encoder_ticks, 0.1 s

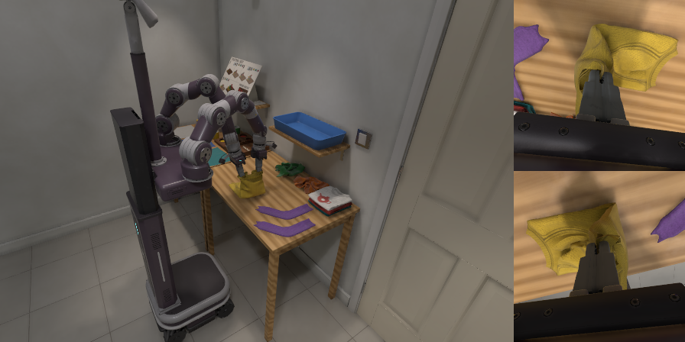R joints -21 41 27 75 -4 39 -151, 474 -39 156, -4 -6 -100, -8 -99 6, 3. L joints -39 28 30 108 -77 5 112, 363 -35 155, 22 -7 -97, 7 100 -6, 4. Torso joints 771. Base. Camera -306 -1192 951, 48 72 -50, 84 -54 2
1807,2519,2358,2907,2006,2496,327,3,1599,2367,2393,3275,1177,2106,3317,4,771,0,0,2048

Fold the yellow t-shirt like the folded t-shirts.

1766,2555,2350,2874,1980,2501,383,0,1649,2229,2640,3158,1097,2081,3353,0,771,0,0,2048
